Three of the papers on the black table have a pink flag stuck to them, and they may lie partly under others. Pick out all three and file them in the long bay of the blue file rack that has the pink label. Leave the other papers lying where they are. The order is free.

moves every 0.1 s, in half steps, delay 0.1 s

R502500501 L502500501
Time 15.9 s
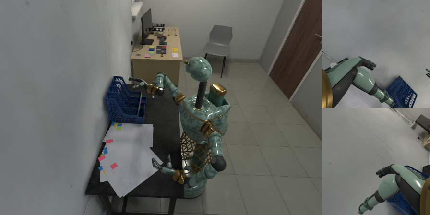C542 R455667500407484466467494594081t513490603i518589604m503590605e505680546 L506728397466488593593506535080t513510603i518411604m503411605e577697370

R502496501 L502494501
R502484501e498482499 L502482501e496484501
R502468501e498466499 L502468501e494470500
R502456501e499458498 L502458501e496460501
R502450501e501458498 L502452501e500458500
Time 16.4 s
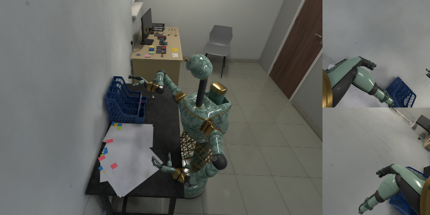C542 R455661500407484466467494594081t513490603i518589604m503590605e505674546 L506722397466487593593506535080t513510603i518411604m503411605e578691370

R502456501e499460498 L502454501e500460500
R502464501e498460499 L502460501e496464499
R502462501e498458499 L501462502e494462500
R501458502e498458499 L500458500e494460500
R501458502e498458499 L502456499e496458501
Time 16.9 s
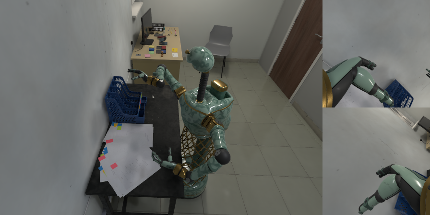C542 R454649500407484466467494594081t513490603i518589604m503590605e506662546 L506709397466487593593506535080t513510603i518411604m503411605e578679370

R502460501e497458497 L502460501e496460501
R504466501e497460497 L502466501e492464500
R502478501e495468497 L502478501e487474499
hold
hold
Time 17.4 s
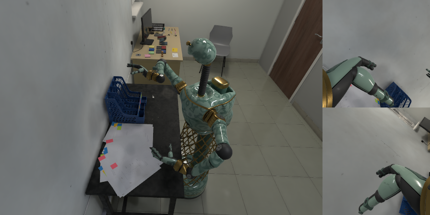C542 R454641500407484466467494594081t513490603i518589604m503590605e505654546 L506702397466487593593506535080t513510603i518411604m503411605e577671370

hold
hold
hold
Lt501500500i500499500
Lt520487502i501492497m500496499
L502498501t544462495i502484491m500486497
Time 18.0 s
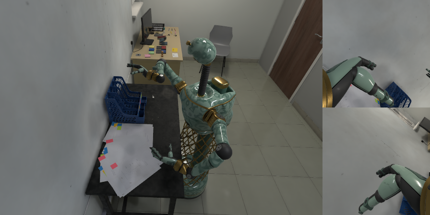C542 R454641500407484466467494594081t513490603i518589604m503590605e505654546 L506702397466487593593506535080t517508604i518410604m503410605e577671370

Lt549438479i504471480m500470489
Lt526424463i504473479m500471487
Lt495434463i503483485m500479487
Lt482458475
Lt483481489i501497496m500493493
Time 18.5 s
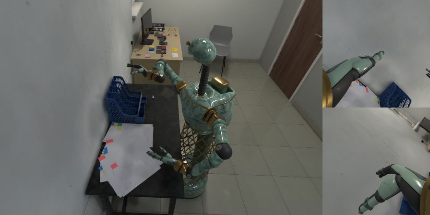C542 R454641500407484466467494594081t513490603i518589604m503590605e505654546 L506702397466487593593506535028t557419565i522381584m503376591e577671370

Lt491494498
R493502498 L502500501498500501500t495498499i500498497
R458508482502498501500 L503502503496502499500
R432516469507494504500t500502500i500499500m500499500 L503508503492502500500
R435530466512488507500t500506501i500496501m500498500 L505514505484504500500
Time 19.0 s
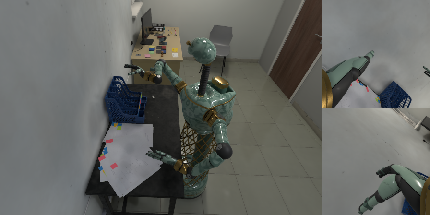C542 R446643496408483464465491593081t513490603i518589604m503589605e502653542 L506703397467491594594507534024t546413562i522381583m503371586e577671370

R451542472515484510500t500501501i500498501m500498500 L509520510475506498500
R469550484520480513500 L509524512470508498500
R484554494523478515500t500499500m500498500 L512526513467510499500
R495558505523478515500i500499500 L512528515465510499500
R502558514523478515500t500503501m500499500 L510528516466508497500
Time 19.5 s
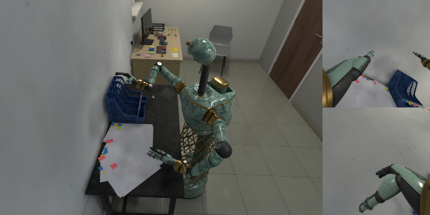C542 R438657491419481445452469582081t513492604i518586605m503587605e500663546 L509711400474519595596515523024t546413562i522381583m503371586e577668371

R509558525523478515500t500502500m500498500 L510528514466508497500
R520556530523476515500t500502500i500499500m500499500 L509528512467510499500
R531550531522478513500t500507501i500496501m500498500e575642548 L510526514468510498500
R538546533520482513500t500501500i500498500m500499500 L509524512470508498500
R549546537520482513500t500507501i500495501m500497500 L511524510471508499500
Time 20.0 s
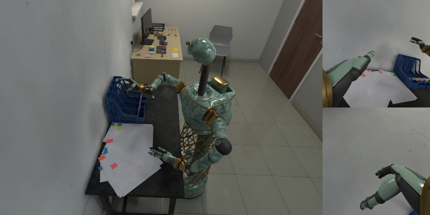C542 R444672498434485426443447562074t513497605i518583606m503585605e517694559 L511720403483547586598517510024t546413562i522381583m503371586e576664372

R560546532521480515500t500499500i500501500m500499500 L511526511471508499500
R567550528521480515500t500507501i500496501m500497500e596544501 L509526512470508498500
R572554522522482513500t499500500i500500499m500499500e578490512 L509526512468508498500
R580554512522480513500t500498499i500501499m500498500 L510528514468508498500
R589552499523476515500t500501500i500501500m500498500 L510530514467508499500
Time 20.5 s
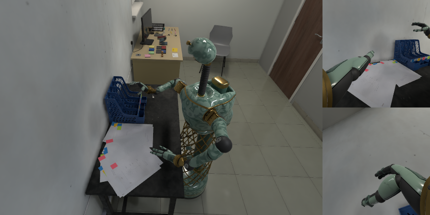C542 R463687505449495414442429539069t513500605i518581606m503582605e542700562 L513728406490571570599517497024t546413562i522381583m503371586e575662373

R592554488523474515500t501513500i500492501m500494500 L510530514467508499500
R592554480523472515500t500501500i500498500m500499500 L510530514467508499500
R589554470523474515500t500508500i500493500m500497500 L510532516467510499500
R587554462523474517500t500495499i500501499m500499500 L510532516467510499500
R584552459521474517500t500504500i500498500m500497500e481486505 L508532514466508497500
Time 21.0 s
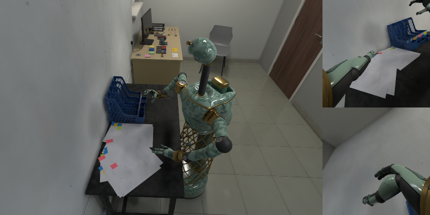C542 R488703499469510406447416508058t513506605i518575606m504578605e548691564 L516738410496590544598512484024t546413562i522381583m503371586e575664372

R581554456521474515500t500496499i500501499e463484508 L507532512466508497500
R579554454523474515500t500502500i500498500e441484505 L506532513465510499500
R574554453523474515500t500498500i500499500m500498500e428488501 L501532510465510499500e488540495
R569554455523474515500t500503500i500497500m500498500e418498495 L498532509467508499500
R565554458523476517500t500499500i500499500e418506489 L496534509467508499500i500499499
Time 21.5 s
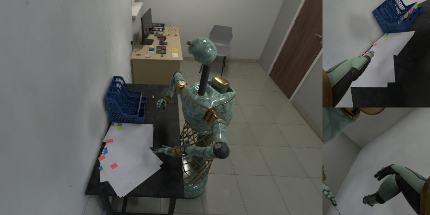C542 R509719486487528405460411479057t513505605i518574605m504575605e533688565 L516747412501599512596502473024t546413562i522380583m503371586e573673370

R562554461523476517500t500504500i500497500m500498500e439514487 L497534511467510499500
R556554469524476514500t500499500i500499500e472522489 L500532515466510497500i500499498
R551554474524476514500t500505500i500496500m500498500e487524491 L505534517467508499500i500498498
R548554479523476517500t500499500i500499500e487524491 L509536518467508501500
R545556482525474516500t500502500i500498500m500498500e487522491 L515540517473508499500i500499498
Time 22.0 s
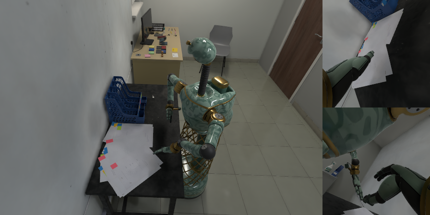C542 R523734479500546411478413455052t513508605i518571605m504573605e527693563 L516756415502598482594492466024t546413562i522380582m503371586e561678374

R543556484524476514500t500511499i500492500m500495500e487522489 L519546516481506499500i500499498
R543554484524476514500t500499500i500499500m500499500e484522488 L518550512487504499500
R545554482524476514500t500508499i500493499m500496499e477524485 L514552507i500499499
R543552484523478515500t500498500i500502500m500498500e473524482 L509546502i500498498
R536546488520480513500i500501500e474520482 L504532501500500500500
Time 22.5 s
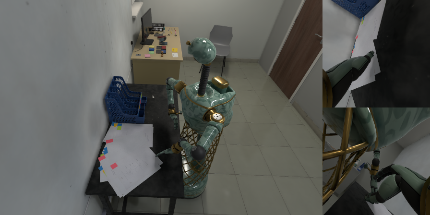C542 R535750474510565425502424434041t513513605i518565605m504569605e523700559 L520769418502595469592486464024t546413562i522380583m503371586e552689379

R528536490517484510500e481516484 L502518499i500498498
R521524492512490507500e489512489 L502508499
R514514496507494504500
hold
hold
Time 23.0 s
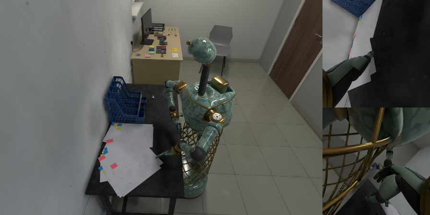C542 R541758473513575435515433427044t513512605i518567605m504568605e520705556 L520772418502595469592486464025t546413562i522379581m503371586e552693380

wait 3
R503500497
L504500499
R504500499
hold
hold
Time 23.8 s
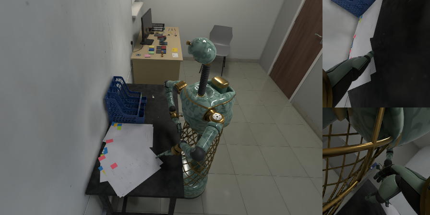C542 R541758472513574435515433427044t513511605i518568605m504568605e520705556 L520772418502595469592486464025t546413562i522379581m503371586e552693380

L501514502
L501526502
L502524501
L502518501
L502510499
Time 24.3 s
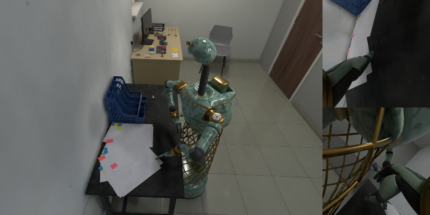C542 R541758472513574435515433427044t513511605i518568605m504568605e520705556 L520777418502595468592486464026t546413562i522378581m503370585e552696382

R502500499 L504506499i501500499m501501501
L511504501
L522504506i502500499m502502502
L543504513e514516496
L558504518i503500499m503502503e520524497
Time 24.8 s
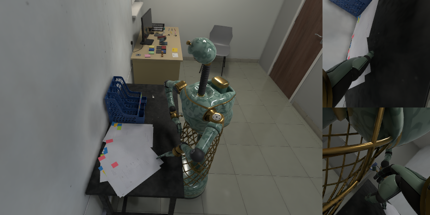C542 R541758472513574435515433427044t513511605i518568605m504568605e520705556 L524777420501595469592487464026t546413562i521378580m502370584e554699381

L565504518i503500499m503502503
L565502518i503500499
L554494515i503501498m502503504
L533488508
L501482498499508498500i500500498m500502501
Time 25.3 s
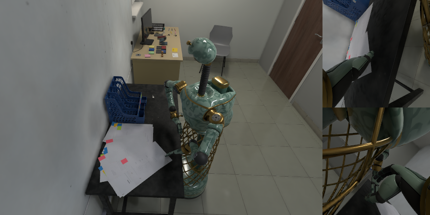C542 R541758472513574435515433427044t513511605i518568605m504568605e520705556 L538776424501595469592487464024t546413562i524380580m505372587e558703380

L470482487499516498500i498501502m499498497
L444490478499526498500m499498498e485452491
L429498473500534500500
L424500471501534502500i500500501m499498497
L429502473500532500500m499498497
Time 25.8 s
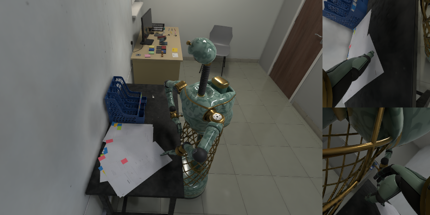C542 R541758472513574435515433427044t513511605i518568605m504568605e520705556 L521774418494595469580486442025t546413562i523380582m504371586e553690379

L459512484500520500500m500499499
L488522495m500501500
L502520499m500501501
L502510501
L504508499i500501501
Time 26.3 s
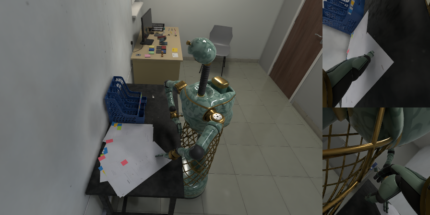C542 R541758472513574435515433427044t513511605i518568605m504568605e520705556 L515777416491595470575487435026t546413562i522378580m503370584e551690381

L505506497
L522506488500498500500m502502502
L541506475501494502500i501503503
L553506465502492501500m502503503e560512469
L558508462502492501500m502503503
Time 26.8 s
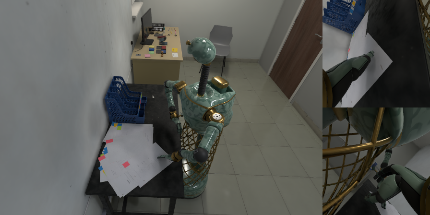C542 R541758473513574434515433427044t513511605i518568605m504568605e520705556 L522778412490595472577490437026t546413562i522378580m503370584e560692375

L559508464502492501500i501503503m502502503
L557508464504492501500i501503504
L557508464504492499500m502502503
L557508464502492499500i500503504m501503504
L557508464502490501500
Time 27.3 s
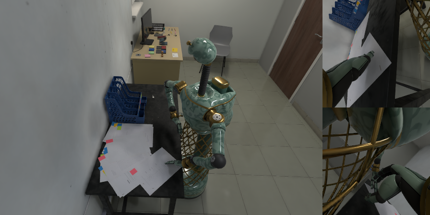C542 R541758472513574435515433427044t513511605i518568605m504568605e520705556 L536779402489596476581495442026t546413562i523378580m504370584e580693370

L556508462502490501500i500504505m501504504
L556510462502492501500
L555510465504492501500i500504504
L551508468502492499500
L546508471502494499500
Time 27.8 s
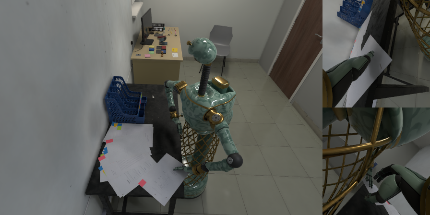C542 R541758472513574435515433427044t513511605i518568605m504568605e519705556 L550780393487597479585500448025t546413562i523379581m504371586e599691372

L534510479i500504504
L523508486499496498500
L514506490
hold
hold
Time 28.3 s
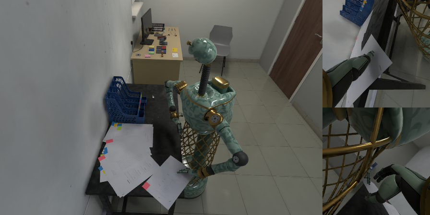C542 R541758472513574435515433427044t513511605i518568605m504568605e519705556 L555780390487597480587501450025t546413562i523379581m504371585e603690373

hold
R499500502
R492502508502502501500
R481506515507506502500
R473510522510510506500 Lm501503504
R463510531512512507500
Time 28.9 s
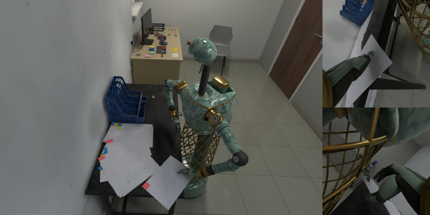C542 R537759476509578437513437424044t513511605i518568605m504568605e519702557 L555780390487597480587501450025t546413562i523379581m504371585e603690373

R455510539515512509500
R447510543518512512500e493456512 Li500504505
R442508547519512516500e488454507
R440504545519508518500e475450500
R436500538519506518500 L505508495
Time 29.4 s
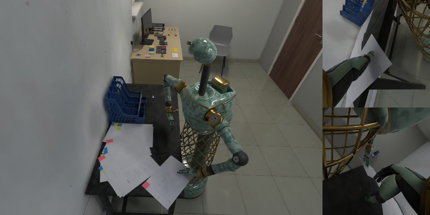C542 R521761489493587451512452413044t513511605i518568605m504568605e515690559 L555780390487597480587502450025t546413562i522380582m503371586e603690373

R437496527519502518500e463452485 Li500504504m502503503
R442494514515496519500e452458474 Le501504502
R451494494510492516500e444468461 Li500503503e501502502
R463496470506490513500e442482453 Li500504504e498500501
R476498450503488512500e443498451
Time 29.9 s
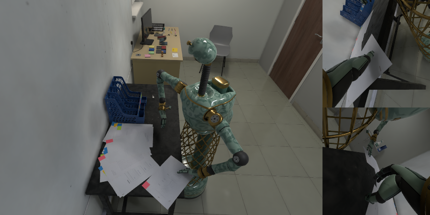C542 R506760490482590461522465409044t513511605i518568605m504568605e501680550 L555780390487597480587502450025t546413562i522380581m504371586e603690373

R495500433498486507500e447512442 Le498504501
R515500417492486500500e454526438
R535500406486488495500e460540434
R551498404485490490500e467548432 Li500504504m502503503
R564492404484492486500e480554439
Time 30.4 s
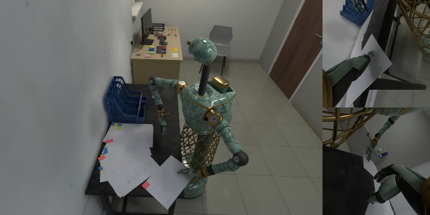C542 R510760469487588453532460414044t513511605i518568605m504568605e490685536 L555780390487597480587502450025t546413562i523380581m504371586e603690373

R571486409481494482500e491560444
R572480414482498480500e501562448 Lm501503503
R571476423484500479500e509560456
R565474435486502479500e512554461
R556472446488502478500e516546469
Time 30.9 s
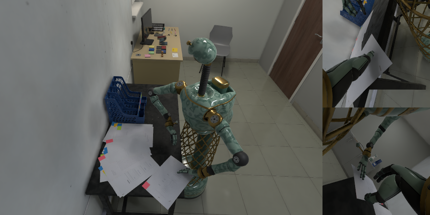C542 R531754443505580440524440423044t513511605i518568605m504568605e489704518 L555780390487597480587502450025t546413562i523379581m504371585e603690373

R546474457489502482500e517538477 L505506497i499504505
R535478468492502486500e514530482
R523484479495502489500e511522487
R514490490496502493500e507512494
R505496497e503504497
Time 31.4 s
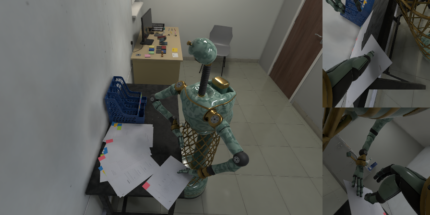C542 R540749435513574435515433427044t513511605i518568605m504568605e492712514 L555780390487597480586502450025t546413562i523379581m504371585e603690373

Re502500499
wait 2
Li499505505
hold
R499500504
hold
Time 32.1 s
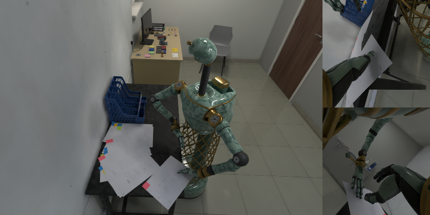C542 R540749434513574434514433427044t513511605i518568605m504568605e492711514 L555780390487597480586502450025t546413562i523380581m504371586e603690373

R499502504 Lm501503503
Li499504504
hold
Lm501502503
L505504495
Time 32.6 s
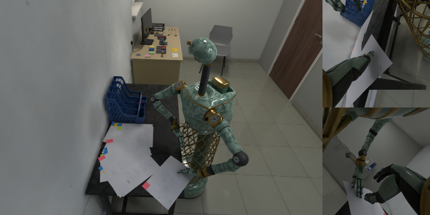C542 R540749435513574434514433427044t513511605i518568605m504568605e492711514 L555780390487597480586502450025t546413562i522380581m504372586e603690373

L505494495
L505480495
L506460492499500498500m499500500
L510438483504502499500i501497498m499498498
L512422468508502500500i501496496m499498497
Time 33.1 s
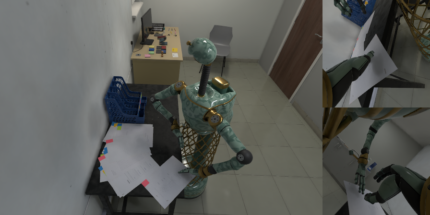C542 R540749435513574434514433427044t513511605i518568605m504568605e492711515 L556771387488598481586501449023t546413562i522383585m504373588e610684375

R504502501 L516414459512504499500
R507506496 L517412456518506499500
R509512487500498500500 L518412450522506498500i500501500
R515520479500494500500 L519412447525508500500i500501500
R523528471500492500500 L519414445527510499500i500498497
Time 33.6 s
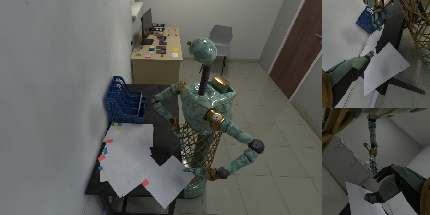C542 R542752432515574435516433428044t513511605i518568605m504568605e493714511 L561747374488599500583510445023t546413562i522383586m503371586e623678384

R530536463501492502500 L519414445529510499500
R533540460501492502500 L518420450529508499500
R535540460500490500500 L515430457527508499500
R533536462500492500500e533528460 L512444468520506499500
R529532469500492500500 L507462481514504498500
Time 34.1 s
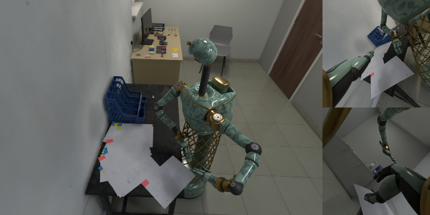C542 R551762420520574436522433429044t513511605i518568605m504568605e501721498 L565726362488596526578525442023t546413562i522382585m503371585e616680379

R521524478500494500500 L506480492508502498500
R513516486500496500500 L501492498
R509510494 L501498502
hold
hold
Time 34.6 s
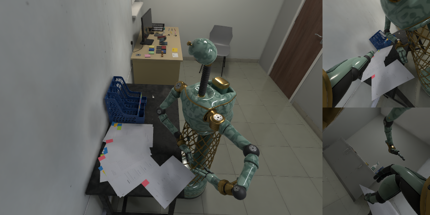C542 R555766416522574437525433430044t513511605i518568605m504568605e505723494 L565724360489595529578526443023t546413562i522382585m503371585e614680377

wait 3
L500500506
hold
hold
R501512496 Li500501500
R500526492 Li500498497
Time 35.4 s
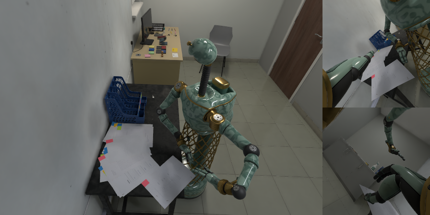C542 R555766416522574437525433430044t513511605i518568605m504568605e505723494 L565724361490595529578526443024t546413562i522382585m503371585e614680377

R500536494 L501498504
R501542498
R499536490
R499524480
R497512466
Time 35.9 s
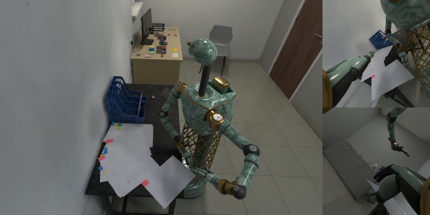C542 R555776412522574437525433430044t513511605i518568605m504568605e511726488 L565724361490595529578526443023t546413562i522382585m503371585e614680378

R498502455
R498498455t500505500i500497500m500498500
R498496463t500503500m500497500
R499494480t500505500i500495500m500495500
R499494496t500508500i500491500m500491500
